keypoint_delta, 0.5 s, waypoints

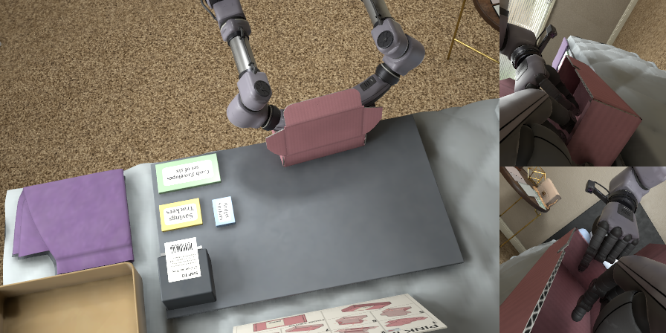R 35 1480 891, 36 90 -22, 92 -31 23, 7, tips 16 31 123, 22 64 126, 5 43 74, -11 40 66, -27 38 59. L 160 1469 932, -5 89 -45, 98 14 17, 0, tips 14 -41 123, 22 -62 124, 5 -46 60, -12 -43 55, -28 -40 51. Base. Camera 2216, -8 87 48, 100 9 0

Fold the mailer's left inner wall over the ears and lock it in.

R495506502466513494533490511t504464502i500499499m500500500r500500499l500500500 L498506497500501503500501503t502494498i500501500m500500502r500500500l500500500 B500500500
